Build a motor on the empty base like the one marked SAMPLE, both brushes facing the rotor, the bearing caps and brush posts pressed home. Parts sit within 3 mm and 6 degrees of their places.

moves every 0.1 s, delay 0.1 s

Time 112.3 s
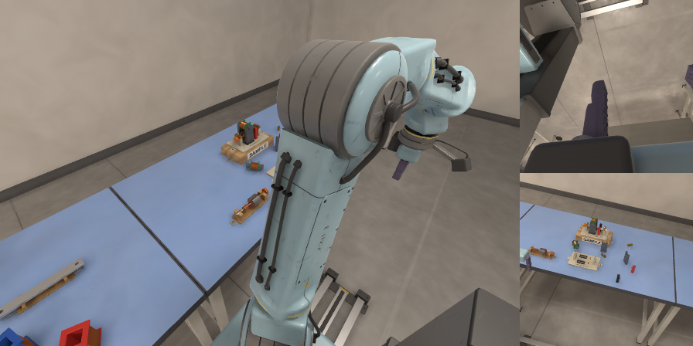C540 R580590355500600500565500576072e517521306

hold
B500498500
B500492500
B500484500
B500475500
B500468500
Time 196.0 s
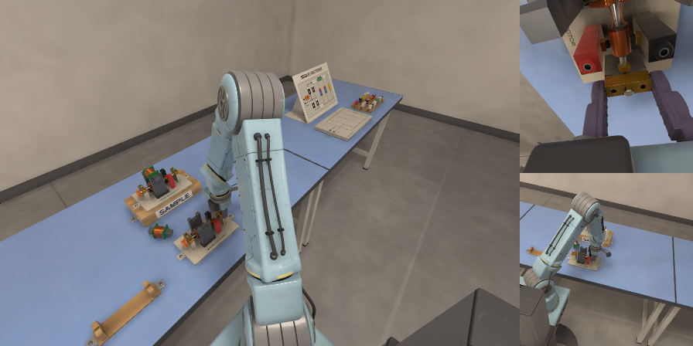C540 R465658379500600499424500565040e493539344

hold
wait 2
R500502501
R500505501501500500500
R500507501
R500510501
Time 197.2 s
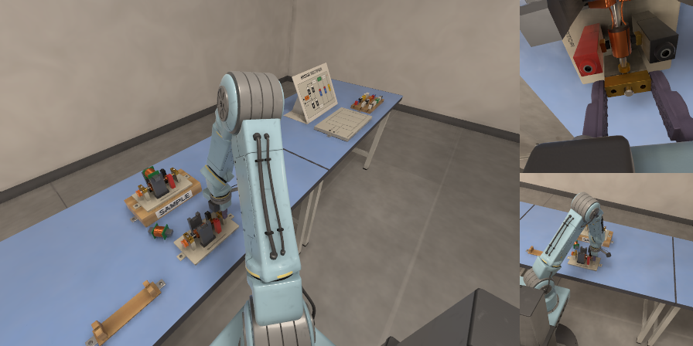C540 R465659379499600501424499565039e493539345

R500499501
R500498501
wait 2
R501499500500500499510
R501500500500500499509
hold
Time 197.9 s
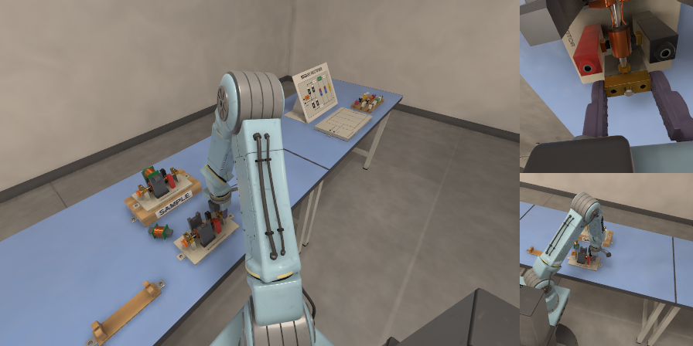C540 R465659379500600500424500565042e493539344

hold
hold
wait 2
R501491499
R500481499500501500500
R495474498500504500500
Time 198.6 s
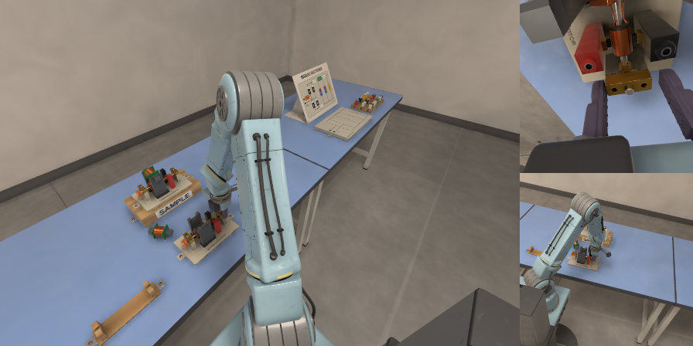C540 R465657378500600500424500565049e494538343

R486472497500509500507
R471473493501514500500
R458478489501519499500
R449485487500523499500
R445491487500526499500
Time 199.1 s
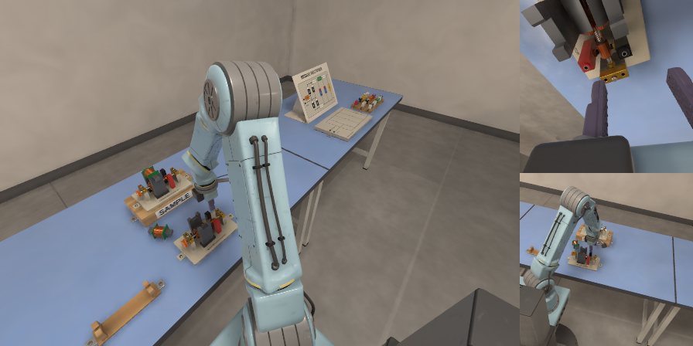C540 R453643375501600501439500580056e489532333

R445499487500526499500
R445505486501526499500
R448511487501525499500
R451516488500523499500
R459522490500520499500
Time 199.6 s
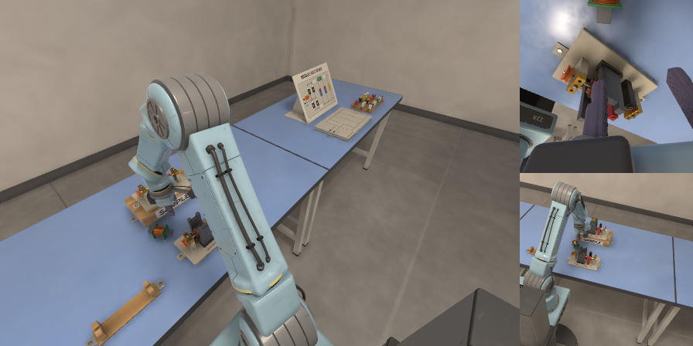C540 R423644368504600501485500599056e469537330

R470525492500516499500
R482525495500511500500
R491522498500507500500
R497513500
R499504500
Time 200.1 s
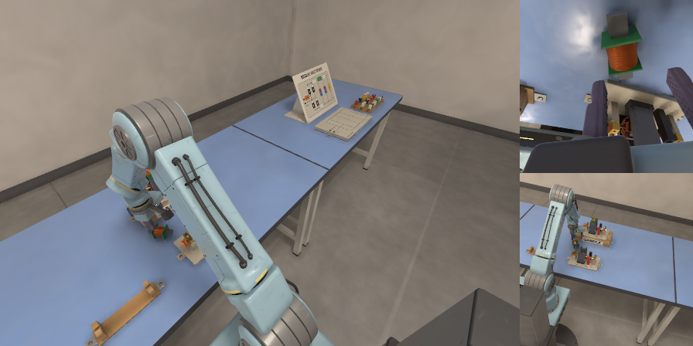C540 R409656364505600499512500599056e454547332

hold
hold
R499509499501499503500
R498519499501498505500
R499523499500499504500
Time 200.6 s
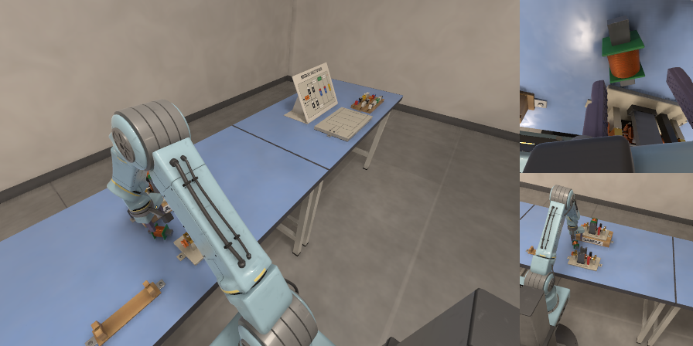C540 R408659364503600500512500599056e453548333

R500521500
R501516500
R500513500
R500508502
R500504504
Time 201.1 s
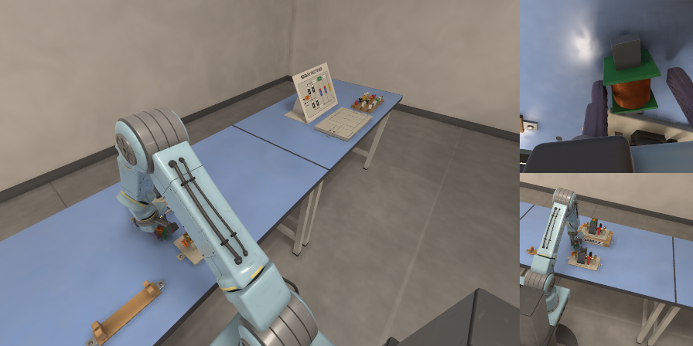C540 R408669363500600500511500599056e450553337

R501502503
hold
hold
R500500500500499500460
R500500500500499500460
